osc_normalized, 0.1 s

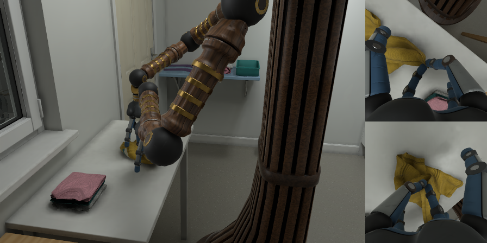R 537 -173 871, 0 0 -100, -95 30 0, 0, tips 0 -11 182, 115 0 177, 0 7 183, -116 0 177. L 434 25 871, 0 0 -100, -97 22 0, 0, tips 0 11 174, 116 0 177, 2 -8 172, -116 0 177. Base. Camera 85 1178 1521, 17 -91 -38, -98 -18 -1

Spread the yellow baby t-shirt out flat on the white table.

[0.013, 0.013, 0.037, 0.001, 0.000, 0.011, 1.00, 0.000, 0.000, 0.000, 0.000, 0.000, 0.000, 0.000, 0.000, 0.000, 0.000, 0.000, 0.000, -0.003, -0.002, 0.009, 0.000, 0.000, 0.000, 1.00, 0.000, 0.000, 0.000, 0.000, 0.000, 0.000, 0.000, 0.000, 0.000, 0.000, 0.000, 0.000, 0.000, 0.000, 0.000]
